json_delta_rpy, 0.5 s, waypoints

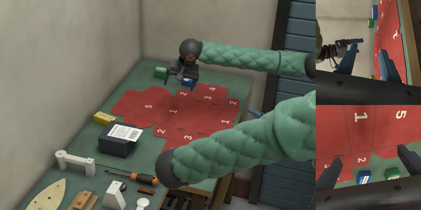R 838 -344 922, 33 -17 -93, 85 48 21, 101. L 501 -315 904, 87 -48 -10, 1 22 -98, 40. Camera -7 1067 1902, 47 -69 -55, -83 -56 0

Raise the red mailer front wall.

{"right": {"position": {"x": -20.9, "y": 2.7, "z": -36.2}, "rotation": {"roll": 9.1, "pitch": 16.7, "yaw": -10.7}}, "left": {"position": {"x": -38.6, "y": -17.0, "z": -43.2}, "rotation": {"roll": -11.3, "pitch": 0.3, "yaw": 15.3}, "grip": 0.25}}
